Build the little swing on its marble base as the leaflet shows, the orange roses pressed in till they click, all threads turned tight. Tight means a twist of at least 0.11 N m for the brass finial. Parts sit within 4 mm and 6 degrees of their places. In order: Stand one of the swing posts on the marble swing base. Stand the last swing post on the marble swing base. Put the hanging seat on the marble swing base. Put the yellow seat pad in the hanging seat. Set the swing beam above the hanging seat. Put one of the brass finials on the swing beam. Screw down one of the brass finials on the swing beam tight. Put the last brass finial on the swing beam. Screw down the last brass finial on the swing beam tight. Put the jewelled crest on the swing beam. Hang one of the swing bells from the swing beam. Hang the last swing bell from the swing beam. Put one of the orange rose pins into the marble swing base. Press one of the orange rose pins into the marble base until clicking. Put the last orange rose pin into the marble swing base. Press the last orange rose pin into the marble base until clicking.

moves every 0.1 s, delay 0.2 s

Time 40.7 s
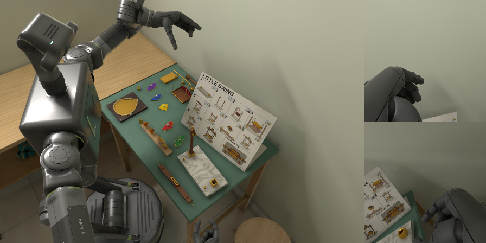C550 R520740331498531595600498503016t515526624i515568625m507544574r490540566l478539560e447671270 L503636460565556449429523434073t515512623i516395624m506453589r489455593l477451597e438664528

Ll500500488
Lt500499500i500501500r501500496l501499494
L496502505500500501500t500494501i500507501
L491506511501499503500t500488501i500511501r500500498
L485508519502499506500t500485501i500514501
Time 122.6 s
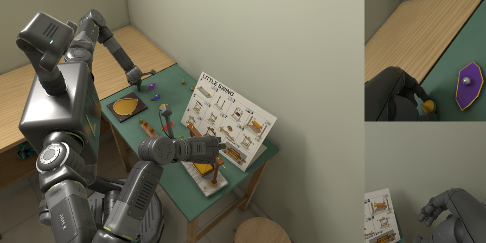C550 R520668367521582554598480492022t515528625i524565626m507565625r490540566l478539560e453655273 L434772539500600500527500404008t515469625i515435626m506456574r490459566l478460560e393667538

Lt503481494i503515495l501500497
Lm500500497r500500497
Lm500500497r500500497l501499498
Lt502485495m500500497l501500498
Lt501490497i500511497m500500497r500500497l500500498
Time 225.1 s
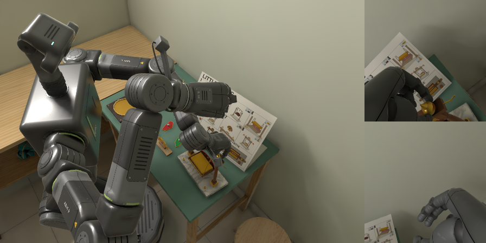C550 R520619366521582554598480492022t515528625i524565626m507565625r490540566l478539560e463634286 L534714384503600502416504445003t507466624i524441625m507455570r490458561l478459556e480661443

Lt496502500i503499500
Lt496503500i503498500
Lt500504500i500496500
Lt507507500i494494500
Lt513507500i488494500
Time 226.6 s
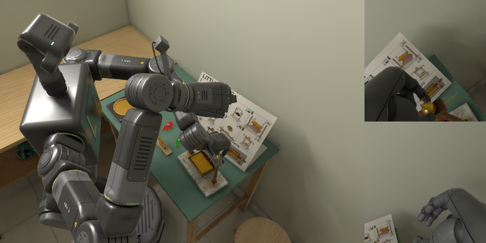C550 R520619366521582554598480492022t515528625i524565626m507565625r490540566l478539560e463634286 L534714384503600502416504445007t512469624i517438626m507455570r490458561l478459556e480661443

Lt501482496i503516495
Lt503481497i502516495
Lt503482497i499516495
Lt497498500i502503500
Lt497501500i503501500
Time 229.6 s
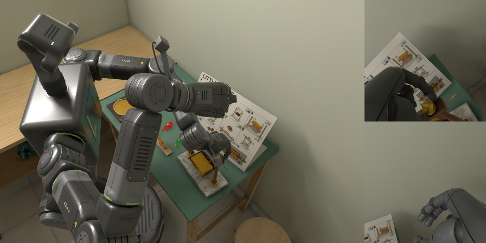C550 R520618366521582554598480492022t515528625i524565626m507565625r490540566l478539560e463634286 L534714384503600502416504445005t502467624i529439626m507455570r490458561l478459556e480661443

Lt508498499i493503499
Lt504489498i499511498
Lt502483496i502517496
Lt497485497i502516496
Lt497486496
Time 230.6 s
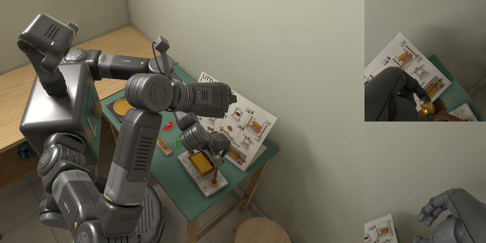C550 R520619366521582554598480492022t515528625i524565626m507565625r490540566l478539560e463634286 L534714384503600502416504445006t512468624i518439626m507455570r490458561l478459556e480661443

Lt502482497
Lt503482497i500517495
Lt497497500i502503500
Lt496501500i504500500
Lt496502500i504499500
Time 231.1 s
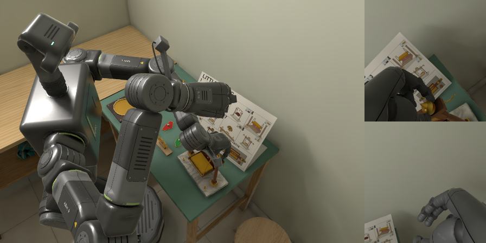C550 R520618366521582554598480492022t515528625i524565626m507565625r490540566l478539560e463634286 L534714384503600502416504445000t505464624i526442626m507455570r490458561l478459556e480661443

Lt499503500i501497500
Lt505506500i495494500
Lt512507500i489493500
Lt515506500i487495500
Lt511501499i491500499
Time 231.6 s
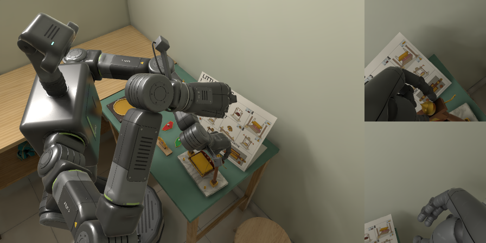C550 R520619366521582554598480492022t515528625i524565626m507565625r490540566l478539560e463634286 L534714384503600502416504445007t504469624i526438626m507455570r490458561l478459556e480661443

Lt505493498i496508498
Lt502485497i501515497
Lt500483496i502517496
Lt497485496
Li503516495
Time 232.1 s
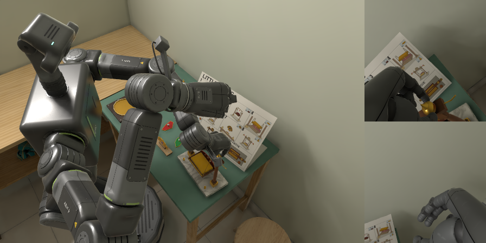C550 R520619366521582554598480492022t515528625i524565626m507565625r490540566l478539560e463634286 L534714384503600502416504445007t517469624i515438626m507455570r490458561l478459556e480661443

Lt497485495i504516494
Lt498484495
Lt498483496i503517494
Lt499482496i503517495
Lt501481496
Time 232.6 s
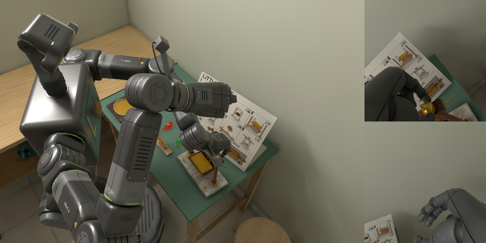C550 R520619366521582554598480492022t515528625i524565626m507565625r490540566l478539560e463634286 L534714384503600502416504445006t512469624i518439625m507455570r490458561l478459556e480661443

Li501517495
hold
Lt505490499i499510497
Lt499497500i501503498
Lt495502500i504498499
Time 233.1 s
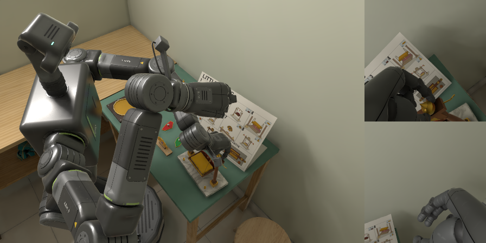C550 R520618366521582554598480492022t515528625i524565626m507565625r490540566l478539560e463634286 L534714384503600502416504445000t505464624i526442626m507455570r490458561l478459556e480661443

Lt497503500i503497500
Lt502506500i497494500
Lt509507500i491493500
Lt513506500i488494500
Lt499499500i501501500
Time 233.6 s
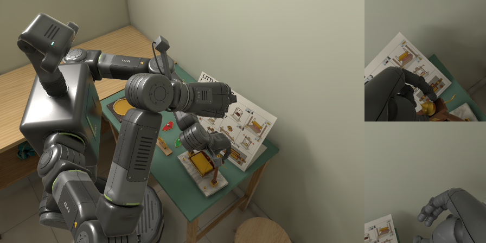C550 R520619366521582554598480492022t515528625i524565626m507565625r490540566l478539560e463634286 L534714384503600502416504445006t503468624i527438625m507455570r490458561l478459556e480661443

Lt501500500i499500500m500501502r500501502l500500501
Lt504501500i496499500m500501505r500502504l501502503
Li492498500
Lt505494500i495501500r500500503l500501503
Lt501495500i498504500l500500501
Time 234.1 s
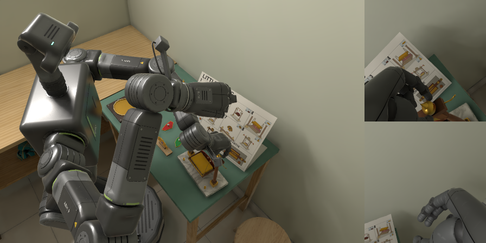C550 R520619366521582554598480492022t515528625i524565626m507565625r490540566l478539560e463634286 L534714384503600502416504445011t512472624i519434626m507457573r490460564l479461558e480661443

Lt500495500i499505500
Lt500499499i500502499
Lt501493498i501506498m500500498r500500499l500500499
Lt501488496i502511496m500500497r500500497l501500497
Lt502486496i502512496
Lt501487496m500500497r500500497
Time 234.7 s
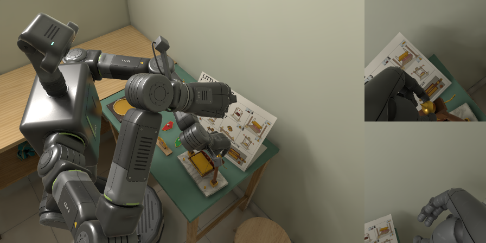C550 R520619366521582554598480492022t515528625i524565626m507565625r490540566l478539560e463634286 L534714384503600502416504446007t515468624i515436625m507456574r490460566l479461559e480661443

Lm500500497r500500497l501500497
Lm500500497
Lm500500497r500500497
Lm500500497r499500497l500500498
hold
Lm500500497r500499497l500499498
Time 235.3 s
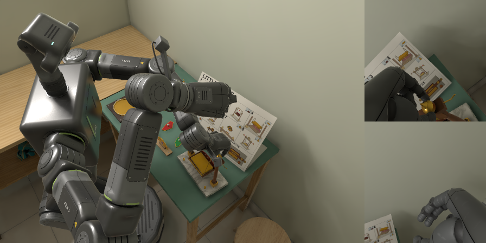C550 R520619366521582554598480492022t515528625i524565626m507565625r490540566l478539560e463634286 L534714384503600502416504445006t515468624i516437625m507456568r491460560l480461554e480661443

hold
Lm500500497l500499499
hold
Lm500499498r499499499l500499499
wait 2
Lt501492498i501508498m500501501r500501501l500501501
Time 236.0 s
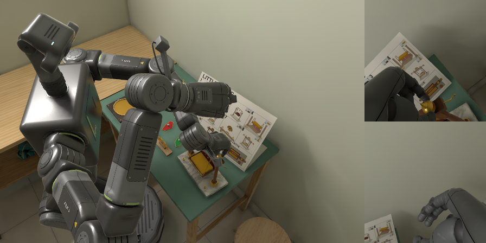C550 R520619366521582554598480492022t515528625i524565626m507565625r490540566l478539560e463634286 L534714384503600502416504445007t515468624i516437625m507455563r490458556l479459551e480661443

Lt500504500i500496500m500501503r501501502l500501502
Lt500505500i500495500r501501503l500501503
Lm500500503r500500503
Lt501502500i499498500m500500502l501500502
Lm500500502r500500502
Lt501499500i499501500m500500502l501500501
Lt501494499i500506499l500500501
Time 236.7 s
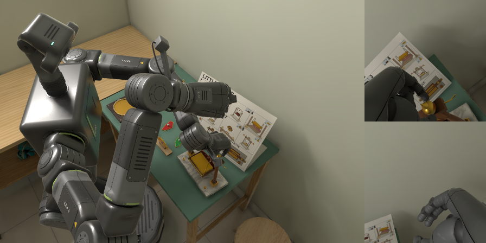C550 R520619366521582554598480492022t515528625i524565626m507565625r490540566l478539560e463634286 L534714384503600502416504445013t515472624i515432625m507456567r491459561l479460555e480661443

Lt501487498i502513498r500500501
Lt501483496i503517496m500500501l500500501
Lt498485496i503516496r500500501
Lt497486496m500500501
Lt497485495i503515495
Li503515495m500500501
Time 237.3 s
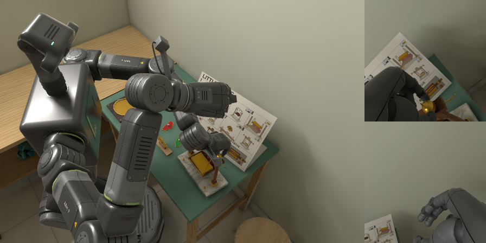C550 R520619366521582554598480492022t515528625i524565626m507565625r490540566l478539560e463634286 L534714384503600502416504445006t514468624i516437625m507456569r491459562l479460556e480661443

Lt499483496i504516495r500500501
Lt499482496l500500501
Lt500482496i502516495
Lt502482496i501517495
Lt504483497
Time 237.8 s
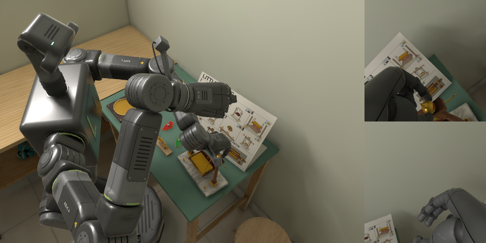C550 R520618366521582554598480492022t515528625i524565626m507565625r490540566l478539560e463634286 L534714384503600502416504445003t507465624i522438625m507456570r491459563l479460557e480661443

Lt497498500i503502500
Lt496501500i503499500
Lt496503500i503497500
Lt500505500i500496500
Lt507508500i494493500
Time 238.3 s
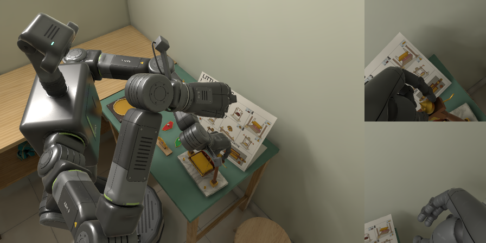C550 R520619366521582554598480492022t515528625i524565626m507565625r490540566l478539560e463634286 L534714384503600502416504445000t500463624i529441625m507456570r491459563l479460557e480661443

Lt513508500i488493500
Lt514506500i487495500
Lt510500499i492501499
Lt505491498i497509498
Lt502484497i501515497
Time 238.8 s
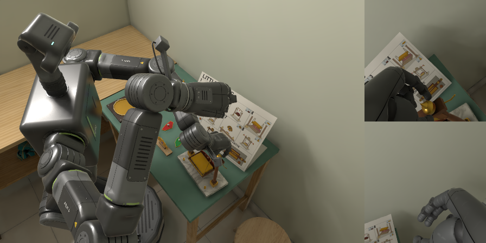C550 R520619366521582554598480492022t515528625i524565626m507565625r490540566l478539560e463634286 L534714384503600502416504445012t514471624i517432625m507456570r491459563l479460557e480661443

Lt497484496i502516496
hold
Li503515495
Lt499485496i504516495
Lt499484496i504516495
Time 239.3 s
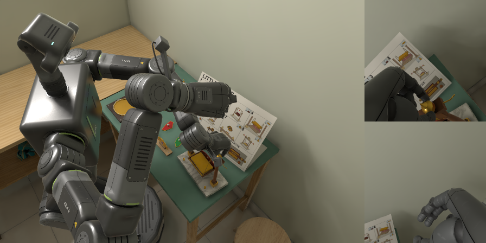C550 R520619366521582554598480492022t515528625i524565626m507565625r490540566l478539560e463634286 L534714384503600502416504445005t513467624i515436625m507456570r491459563l479460557e480661443

Lt499483496i504516495
Lt500482496i503516495
Li502517495
Lt504483497
Lt497498500i503503500
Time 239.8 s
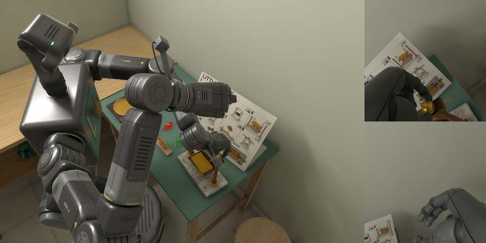C550 R520618366521582554598480492022t515528625i524565626m507565625r490540566l478539560e463634286 L534714384503600502416504445002t506464624i523439625m507456570r491459563l479460557e480661443

Lt496500500i503501500
Lt495502500i504499500
Lt498503500i502497499
Lt504506500i497494500
Lt511508500i490492500
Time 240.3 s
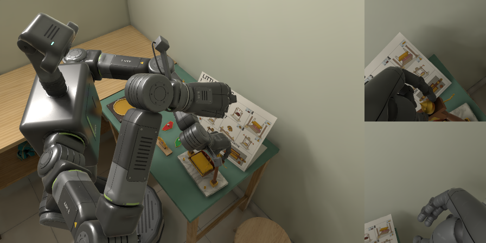C550 R520619366521582554598480492022t515528625i524565626m507565625r490540566l478539560e463634286 L534714384503600502416504445000t500464624i529440625m507456570r491459563l479460557e480661443

Lt514507500i486494500
Lt512502500i489498500
Lt507495499i495506499
Lt503486497i500514497
Lt501483496i502517496
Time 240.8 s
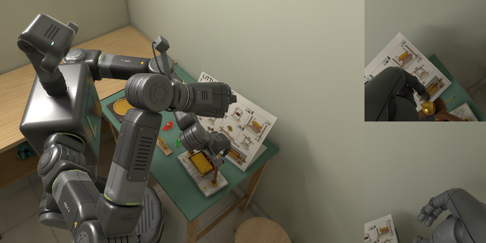C550 R520619366521582554598480492022t515528625i524565626m507565625r490540566l478539560e463634286 L534714384503600502416504445010t516470624i515434625m507456570r491459563l479460557e480661443

Lt498485496
Lt497486496i503515496
Lt497485495i504516495
Lt498484495
Lt499483496i504516495
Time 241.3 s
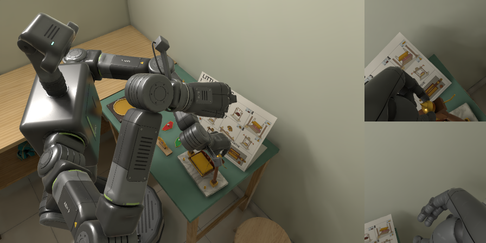C550 R520619366521582554598480492022t515528625i524565626m507565625r490540566l478539560e463634286 L534714384503600502416504445006t512467624i517437625m507456570r491459563l479460557e480661443

L498499501t500482496i503516495
Li502516495
Lt503482497i501516495
Li499516495
Lt497499500i504502500
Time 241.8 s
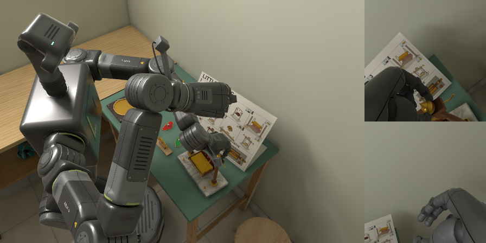C550 R520618366521582554598480492022t515528625i524565626m507565625r490540566l478539560e463634286 L534714384503600502416504445000t505463624i524440625m507456570r491459563l479460557e480661443

Lt495502500i504499500
Lt496503500i504498500
Lt501505500i499495500
Lt508507500i492493500
Lt514508500i487493500
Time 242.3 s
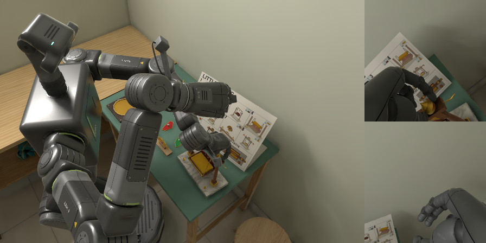C550 R520619366521582554598480492022t515528625i524565626m507565625r490540566l478539560e463634286 L534714384503600502416504445001t499464624i530440625m507456570r491459563l479460557e480661443

Lt514506500i488495500
Lt509499499i493502499
Lt504489497i498511497
Lt501483496i501517496
Lt498485496i503516496
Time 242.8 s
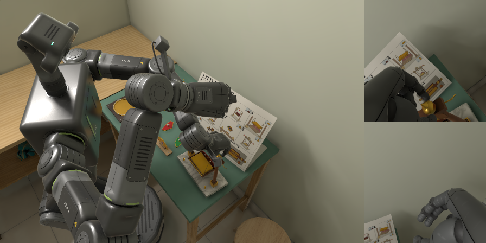C550 R520619366521582554598480492022t515528625i524565626m507565625r490540566l478539560e463634286 L534714384503600502416504445010t516470624i515434625m507456570r491459563l479460557e480661443

Lt498485496
Lt497485495i503516495
Lt498484496i503516495
Lt498483496i503516495
Lt499482496i504516495
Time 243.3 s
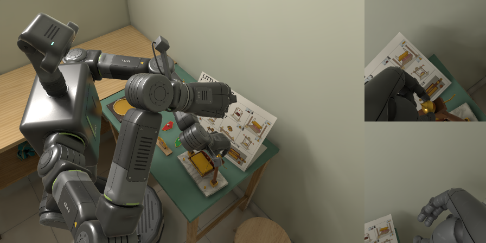C550 R520619366521582554598480492022t515528625i524565626m507565625r490540566l478539560e463634286 L534714384503600502416504445006t513467624i517436625m507456570r491459563l479460557e480661443

Lt500482496i503517495
Lt503482496
Li499516495
Lt498498500i503502500
Lt496501500i504500500
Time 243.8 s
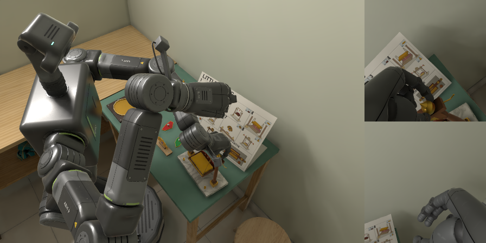C550 R520619366521582554598480492022t515528625i524565626m507565625r490540566l478539560e463634286 L534714384503600502416504445000t504463624i525440625m507456570r491459563l479460557e480661443

Lt496502500i505499500
Lt499503500i502497500
Lt505506500i495494500
Lt512508500i489492500
Lt514506500i486494500
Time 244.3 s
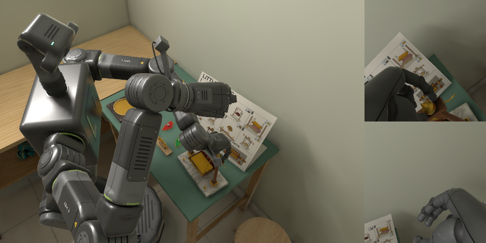C550 R520619366521582554598480492022t515528625i524565626m507565625r490540566l478539560e463634286 L534714384503600502416504445004t502466624i529438625m507456570r491459563l479460557e480661443

Lt510501499i490499499
Lt506493498i496508498
Lt503486497i501515497
Lt501484496i502516496
Lt498486497i503515496
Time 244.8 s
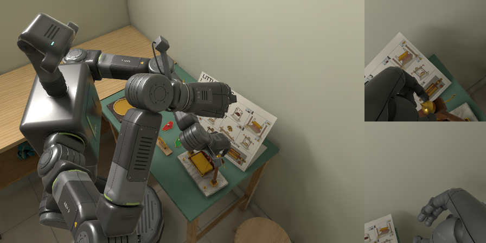C550 R520619366521582554598480492022t515528625i524565626m507565625r490540566l478539560e463634286 L534714384503600502416504445008t516468623i515435625m507456570r491459563l479460557e480661443

Lt498485496
Lt497485496i503515495
Lt498484496i503516495
Lt499483496i504516495
Lt500483496i504517495
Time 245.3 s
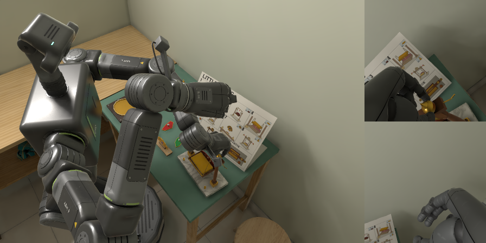C550 R520619366521582554598480492022t515528625i524565626m507565625r490540566l478539560e463634286 L534714384503600502416504445005t512467624i517436625m507456570r491459563l479460557e480661443

Lt501482496i502517495
Li500517495
Lt504483497
Lt497500500i503501500
Lt496503500i504497500
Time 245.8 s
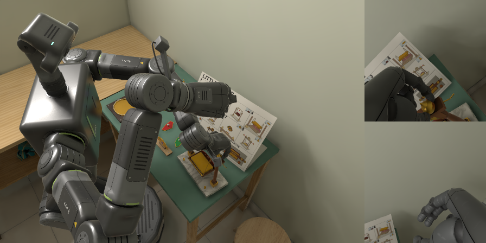C550 R520619366521582554598480492022t515528625i524565626m507565625r490540566l478539560e463634286 L534714384503600502416504445000t504462624i527441625m507456570r491459563l479460557e480661443

Lt497505500i502496500
Lt502507500i497494500
Lt509508500i491493500
Lt515507500i487493500
Lt513503500i489497500
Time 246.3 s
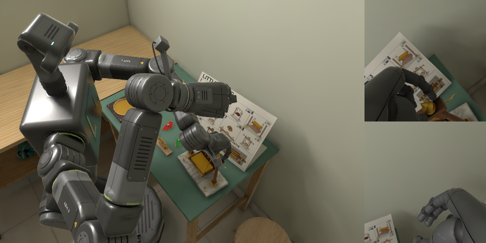C550 R520619366521582554598480492022t515528625i524565626m507565625r490540566l478539560e463634286 L534714384503600502416504445005t501467624i528437625m507456570r491459563l479460557e480661443

Lt508496499i494504499
Lt503488498i499512498
Lt501483496i501517496
Lt498485496i502516496
hold
